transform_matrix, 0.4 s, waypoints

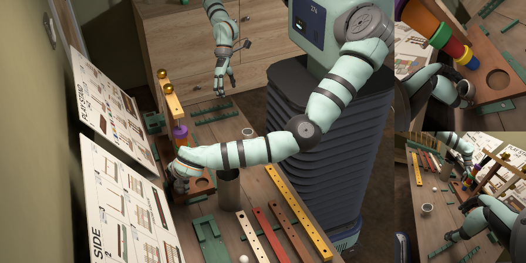R 321 -88 147, -17 25 -95, 80 60 2, 60, tips 13 3 105, 18 76 105, 3 75 105. L 585 185 49, 2 0 -100, -34 94 -1, 49, tips 12 -9 105, 18 -70 105, 4 -70 105. Base. Camera 691 941 882, -18 -75 -64, -95 30 -9
right matrix: -0.581 0.797 -0.168 0.321 0.758 0.604 0.247 -0.088 0.298 0.016 -0.954 0.147; gripper: 0.060; thumb: 0.013 0.003 0.105; index: 0.018 0.076 0.105; middle: 0.003 0.075 0.105
left matrix: -0.942 -0.336 0.018 0.585 -0.336 0.942 -0.002 0.185 -0.016 -0.007 -1.000 0.049; gripper: 0.049; thumb: 0.012 -0.009 0.105; index: 0.018 -0.070 0.105; middle: 0.004 -0.070 0.105
base: 0.000 0.000 0.000

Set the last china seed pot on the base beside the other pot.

right matrix: -0.661 0.749 -0.050 0.304 0.744 0.663 0.080 -0.005 0.093 0.016 -0.996 0.112; thumb: 0.013 0.004 0.104; index: 0.018 0.075 0.105
left matrix: -0.940 -0.340 0.015 0.581 -0.340 0.940 -0.005 0.192 -0.012 -0.010 -1.000 0.089; gripper: 0.051; thumb: 0.012 -0.007 0.105; index: 0.018 -0.071 0.105; middle: 0.004 -0.071 0.105
